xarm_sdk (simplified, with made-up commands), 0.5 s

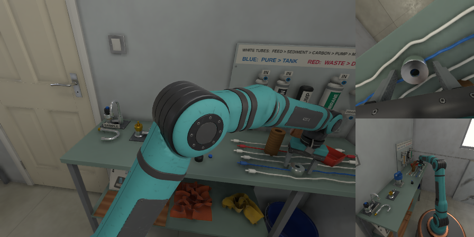R 370 -765 25, 0 1 -100, 50 87 1, 72. Camera -101 -229 501, 88 -6 -47, -5 -100 3
arm.set_servo_cartesian([369.8, -764.9, 24.9, 179.6, -0.1, 149.9])
arm.set_gripper_position(558)

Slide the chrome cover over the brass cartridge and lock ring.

arm.set_servo_cartesian([369.6, -764.4, 24.9, 179.8, 0.0, 149.9])
arm.set_gripper_position(249)
